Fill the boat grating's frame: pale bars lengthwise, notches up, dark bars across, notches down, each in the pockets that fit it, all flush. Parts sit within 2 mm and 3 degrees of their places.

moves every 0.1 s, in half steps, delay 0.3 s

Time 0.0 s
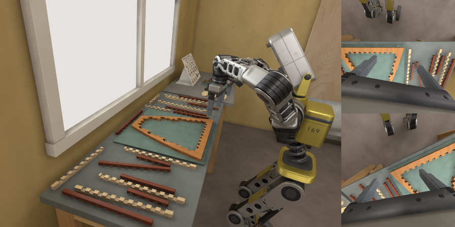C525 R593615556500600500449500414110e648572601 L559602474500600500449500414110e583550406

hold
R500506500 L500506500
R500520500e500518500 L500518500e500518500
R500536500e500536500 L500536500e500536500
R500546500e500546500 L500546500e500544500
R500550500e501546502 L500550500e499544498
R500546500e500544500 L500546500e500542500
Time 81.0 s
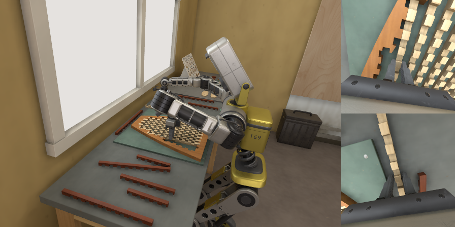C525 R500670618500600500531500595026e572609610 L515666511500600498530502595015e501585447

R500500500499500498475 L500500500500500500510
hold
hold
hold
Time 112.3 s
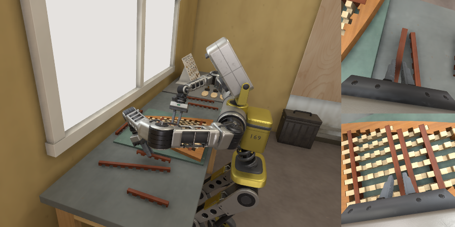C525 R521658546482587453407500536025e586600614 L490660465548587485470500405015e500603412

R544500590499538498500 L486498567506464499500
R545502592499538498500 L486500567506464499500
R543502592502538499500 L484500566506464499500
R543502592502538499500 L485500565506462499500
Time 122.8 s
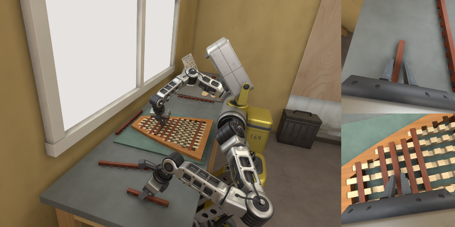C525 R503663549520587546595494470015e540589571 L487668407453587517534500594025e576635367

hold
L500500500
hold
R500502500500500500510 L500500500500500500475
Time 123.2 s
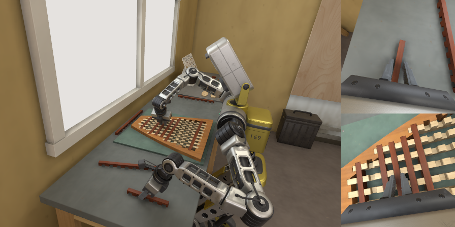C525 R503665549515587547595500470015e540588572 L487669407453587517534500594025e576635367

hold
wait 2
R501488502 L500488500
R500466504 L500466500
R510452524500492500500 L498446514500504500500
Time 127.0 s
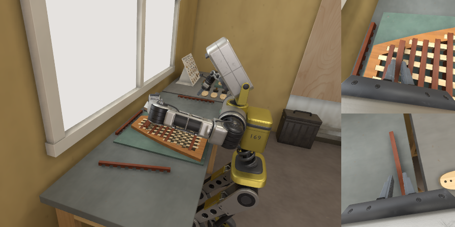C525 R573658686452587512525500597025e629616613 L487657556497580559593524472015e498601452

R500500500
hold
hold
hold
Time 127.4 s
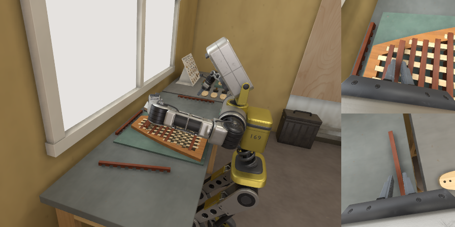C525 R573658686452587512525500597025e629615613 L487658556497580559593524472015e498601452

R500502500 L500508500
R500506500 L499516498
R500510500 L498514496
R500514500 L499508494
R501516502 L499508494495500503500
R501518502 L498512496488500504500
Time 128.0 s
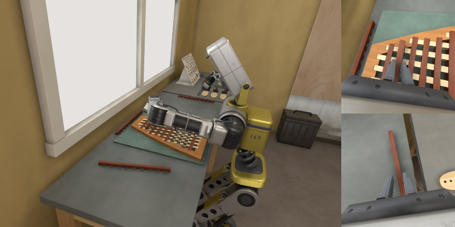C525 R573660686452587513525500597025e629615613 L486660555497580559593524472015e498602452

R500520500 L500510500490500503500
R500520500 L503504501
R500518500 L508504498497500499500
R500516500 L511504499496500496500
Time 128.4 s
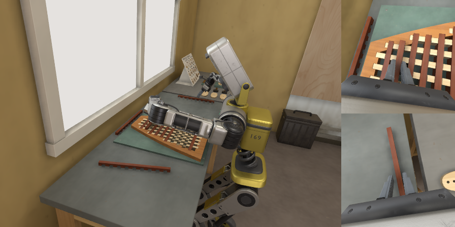C525 R573664686452587512525500597025e629615613 L486662555495584555593524471015e498601454

R500514500 L504506500492500484500
R500510500 L503508501491500473500
R500508500 L500512500492500470500
R500504500 L498514501493500472500
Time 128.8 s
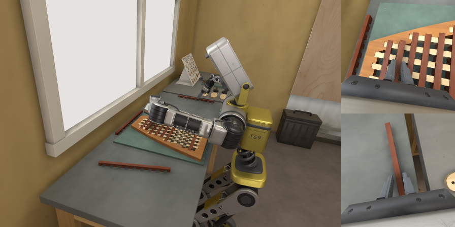C525 R573667686452587513525500597025e629615613 L487662555499585552594519470015e498602455

R500502500 L498514501496500482500
L499512503
L500506500
R502500499 L500502500
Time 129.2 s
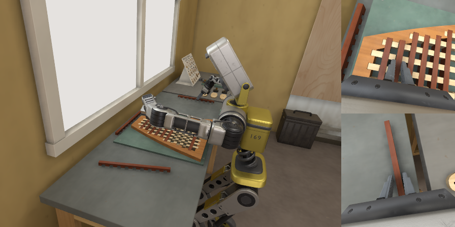C525 R573668686452587513525500597025e628615613 L486664555515587548595501470015e499607459

hold
hold
R498500501500500500475 L500502500498500501510
hold
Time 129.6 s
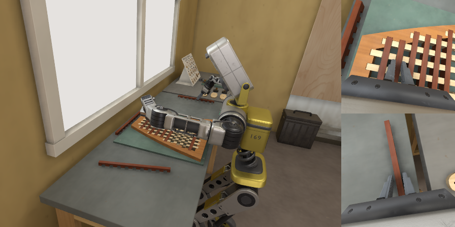C525 R573668686452587513525500597025e628615613 L486665555515586548595500470015e499609460

hold
hold
R502496499 L500498500
R502476499 L499478498
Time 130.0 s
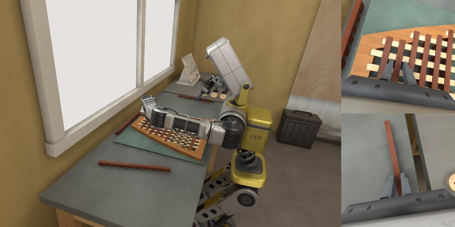C525 R573668686452587513525500597015e628615614 L486666555515587547595500470025e499609460

R498452496500498500500 L500454491500504500500
R490438471498492501500 L498450459502516499500
R484438445498484501500 L495462422500528500500
R477456418496476502500 L492478402500534500500
R472480398495470503500 L493492394500538500500
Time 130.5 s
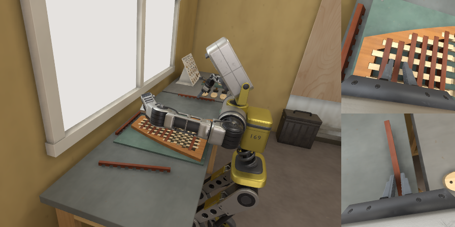C525 R573663686452587512525500597015e629615613 L486661554516587547595500469025e499606459

R470496390494466501500 L493502392500540500500
R469500388494466501500 L493500392499540498500e500502431
R468500386492466502500 L494502394499540498500
R468502386491466500500 L494502394499540498500
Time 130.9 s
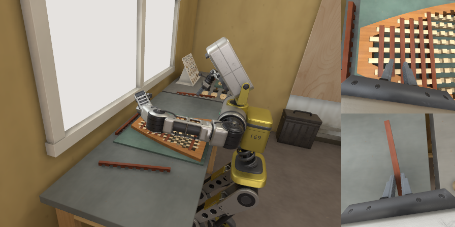C525 R567654667450586501506503600015e638621609 L484655532528587542583501444025e496607439

R468502386493466499500 L493502392499540498500
R468502386493466499500e504508496 L495502391500540500500
R468500389493466499500e496504502 L495502391500540500500
R466500390493466499500e494494505 L493500392497540499500
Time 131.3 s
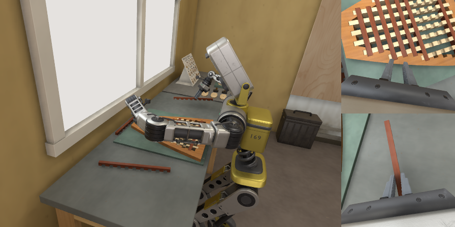C525 R561654646451586487484506599015e641623607 L483655511538587533566500425025e496607429

R467502387493466499500e487492509 L492500393497538499500
R468500389493466499500e479488512 L492500393500538500500
R468500391493468499500e472482516 L493504392500540500500
R467500392493468499500e465474519 L494504394498540501500
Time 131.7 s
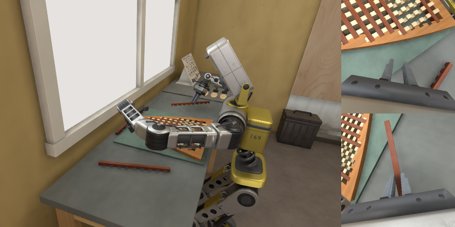C525 R554654622457586472460510591015e641623607 L481655488546586521541500409025e498608418

R467502392494468496500e453468523 L494506402497536499500
R467500392494468496500 L494508416497530499500
R467500392495468498500 L495514440500522500500
R469500392495470498500 L498516463500514500500
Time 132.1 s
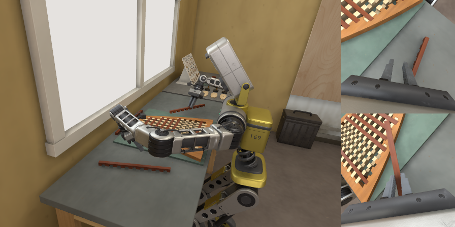C525 R547654598467585459439514578015e636619610 L479656465549587507513501401025e502608408

R468500393494470496500 L500510482
R468500393496468496500e398450510 L499504494
R468500393496468497500e391448500
R468502398496470497500e391452491
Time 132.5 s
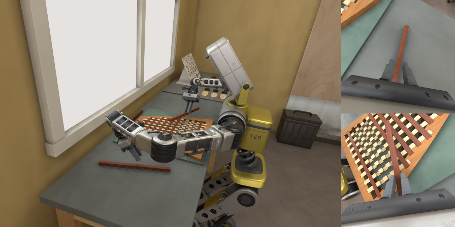C525 R539654574480584450423518561015e621610616 L478658451550587498496501400025e504609403

R470506408496474497500e395464482
R474510419496478497500e407478479
R482516444497486499500e436490483
R487518469497492499500
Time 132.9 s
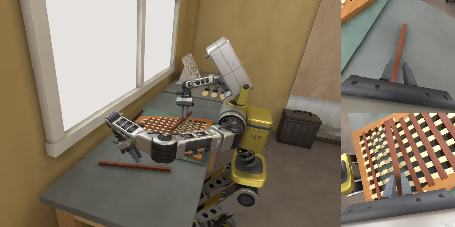C525 R532654552495583445411522541015e598600616 L478659450550587498495500400025e504609403

R494512487
hold
hold
hold
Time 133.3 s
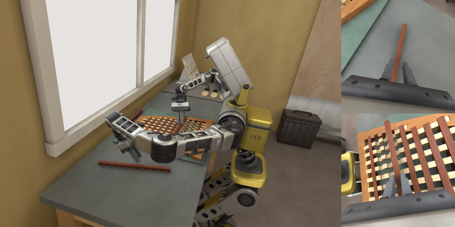C525 R528657539504582443407524529015e583597612 L478659450550587498495500400025e504609403

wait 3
R498510501 L500502500
R499518503 L500506500
R500514504 L500510500
R502506508503500501500 L500512500
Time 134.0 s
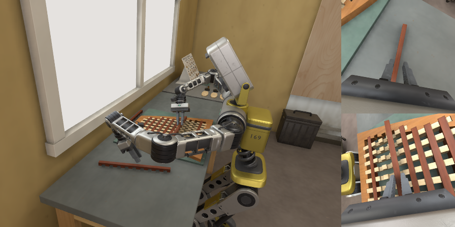C525 R528658539504582443407524529015e582597612 L478659450550587498495500400025e504609403

R504506507504500500500 L500516500500502500500
R502508504506500499500 L500518500
R498508501505500497500 L501520502
R496506502 L501520502
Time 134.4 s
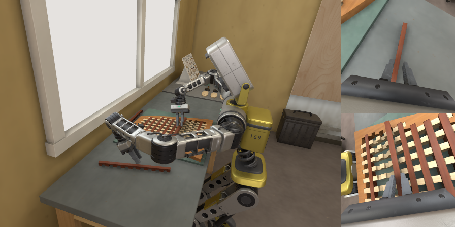C525 R528661540504583444407524529015e582598613 L478661450550587498495500400025e504610403

R492504502501500502500 L500518500
R490504503503500505500 L499516498
R493506504506500517500 L500514500
R495510503510500529500 L500512500
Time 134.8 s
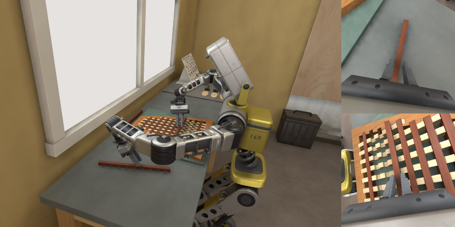C525 R528662540505584446408524530015e581597612 L478665450550587497494500400025e504612403

R496512502511500530500 L498508501
R498512501509500527500 L498506501
R498512501504500518500
R498510501 L500502500
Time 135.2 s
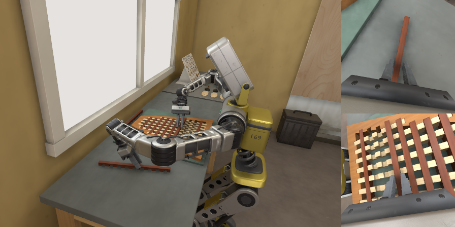C525 R528663539496586449406513530015e583597613 L479668450550587497494500400025e504613403

R498506501
hold
hold
R498502501500500500510 L500500500500500500475
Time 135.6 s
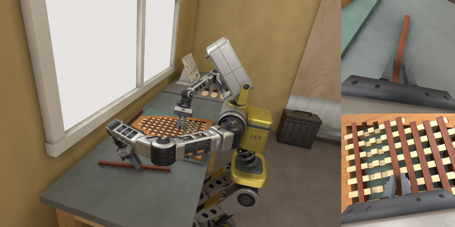C525 R528665539485587452405500530015e587598614 L478669450550587497494500400025e504613403

hold
hold
hold
R500490500 L500488500
R498470501e505482497 L500466500
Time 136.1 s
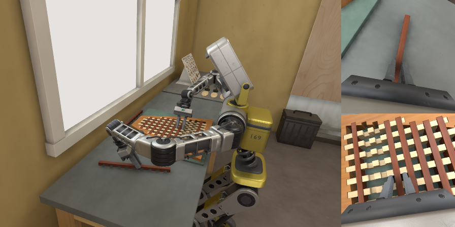C525 R528665539485587452405500530026e587598614 L478669450550587497494500400015e504613403

R479456503502500504500 L508444512498494501500
R449456510504500507500 L519434531497486499500e499472503
R421466517504500509500 L535444554496478497500e498472505
R405482520505500511500 L550466574495470498500
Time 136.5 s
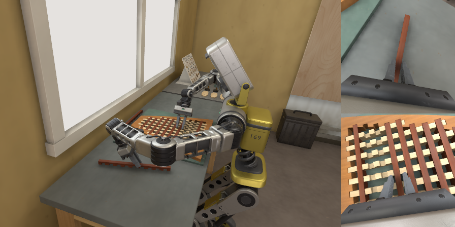C525 R528662540485587452405500530025e587596614 L478665450550587497494500400015e504612403

R399492521504500512500 L558486585495466498500
R397496522504500513500 L558496590494464496500
R395498523504500513500e447500475 L558500590494464496500
R395498523503500514500 L559500589496464496500
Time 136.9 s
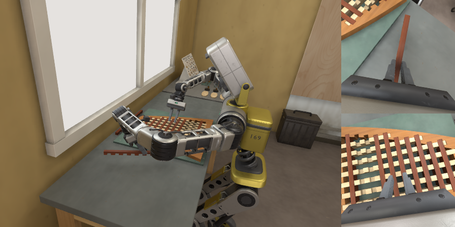C525 R513655543479587455405493530025e580593611 L486654461550586502510497401015e504607403

R395498523503500516500 L558500590496462496500e490490525
R395500523505500515500 L558500590496462496500
R395500523504500513500 L555500589496464496500
R397500522503500514500 L555500589497464495500
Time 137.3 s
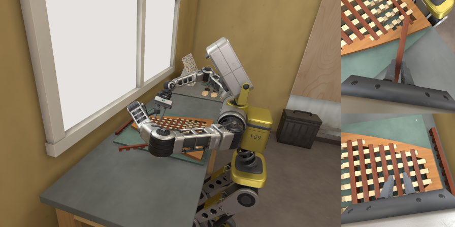C525 R490654548472586457406484529025e568594605 L499654480550586511536491407015e502607408

R403502521503500514500 L555500589497462495500
R415506517504500512500 L557500588497462495500
R434508515503502510500e461516461 L555500589497462495500
R454512511502502508500 L554502587497464495500
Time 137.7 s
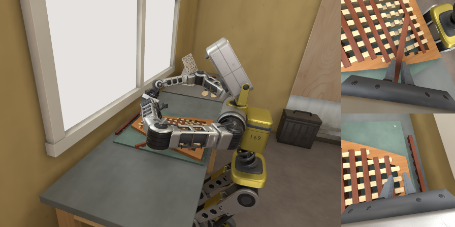C525 R468654553463584459408474528025e556599597 L511653499548585522560486421015e499605416

R475512508 L554500587499464494500e494478565
R490508503501500502500 L552500588499462494500
L551504582500464496500
L545510574500470496500
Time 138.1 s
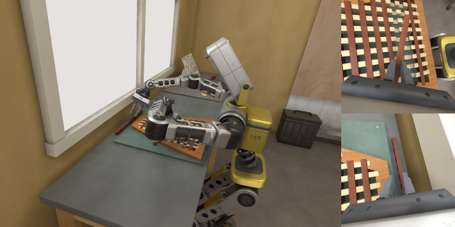C525 R452656557457582461410467528025e547604589 L525654519544584533580480443015e496601431

L535514557500476496500
L519520535501484497500
L511518517
hold
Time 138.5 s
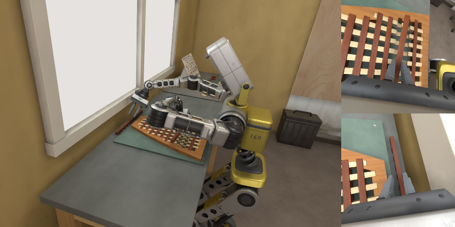C525 R452657557457581461410466528025e546604588 L535655534538583541590477463015e497597443

hold
hold
hold
hold
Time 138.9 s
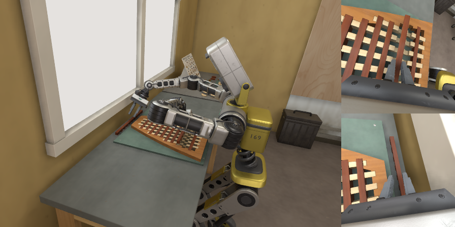C525 R452657557457581461410466528025e546604588 L538658539536582544592476469015e498597448

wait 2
R500502500 L500508500
R497506499 L499516498
R496512500 L498514496
R494516501 L497506495
R494520501 L497508495496500502500
R492522502 L498510496494500501500
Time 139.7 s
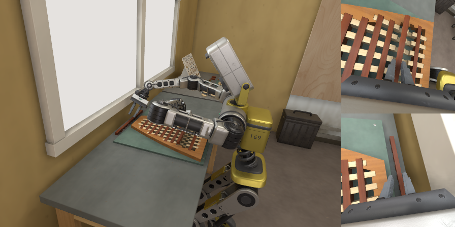C525 R452657557457582461410466528025e546605588 L538659539536582544592476469015e497598448

R492524502 L497510499
R491524500 L496506502498500501500
R491522500 L495504503499500503500
R492520502 L493504504501500506500
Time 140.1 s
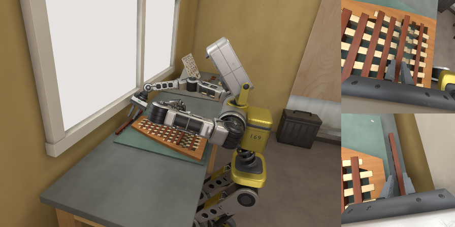C525 R450661557457582461410466528025e545607587 L538661538536583542592476470015e497598448

R494516501 L496504502503500516500
R496514500 L496506502507500528500e513450513
R496510502 L500512500509500531500
R496508502 L500512500509500527500
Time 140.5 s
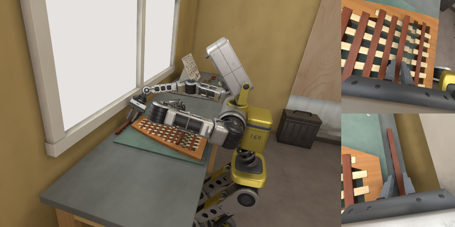C525 R448666557457581461410466528025e543611585 L537662539535584542593477470015e498598449

L502512499505500515500
L502510499
L502508499
hold
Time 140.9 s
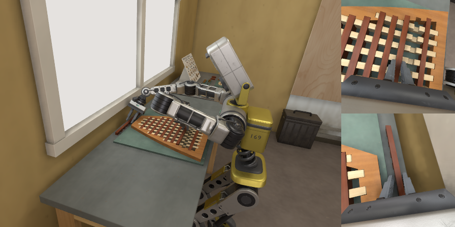C525 R447669557457581461410466528025e542612583 L538664539516587547595499469015e501587453

hold
hold
R500500500500500500475 L500502500498500501510
Le504494504
hold
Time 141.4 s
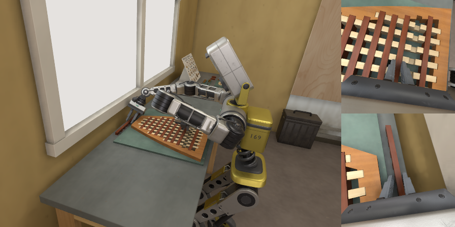C525 R447669557457581461410466528025e542612583 L538665538515586548595500469015e501587453

hold
R501504502 L500498500
R508488498 L499478498
R518464496 L496456493
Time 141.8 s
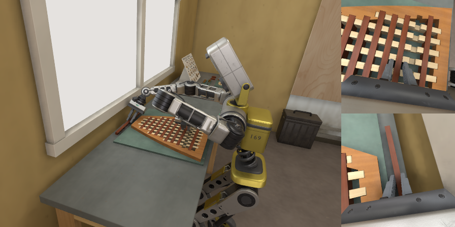C525 R447668557457581461410466528016e542612583 L538665538515587548595500470025e502586453

R531440491499500498500 L484448463496500502500
R548434485497500495500 L468454431492500502500
R573450475496500487500 L457468412490500503500
R591470468492500479500 L452480403490500503500e505494397
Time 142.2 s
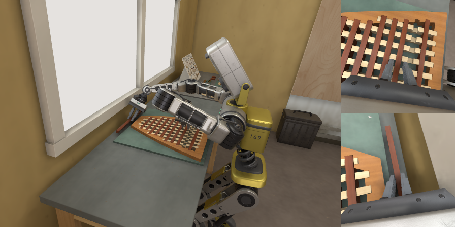C525 R450663556457581461410466528015e544609586 L537659537515587547595500469025e502584451

R601488466491500478500 L452486399488500504500
R604496467490498476500e544474534 L451488397488500504500
R606500466491498473500 L451490397487500502500
R605500464491500473500 L451490397486500503500
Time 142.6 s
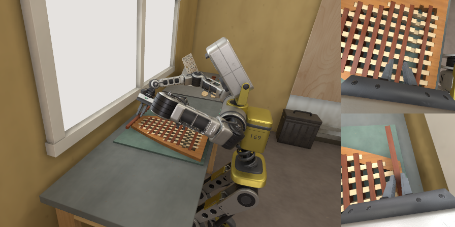C525 R469653550467584457407479530015e555598597 L526652515512591540595501470025e503582425

R605502464490500476500 L450490398487500504500
R603502465490498476500 L450490398487502504500e541516415
R603502465490498476500 L451488395488500504500e546520422
R601502466492500475500 L451488395487500502500e547522428
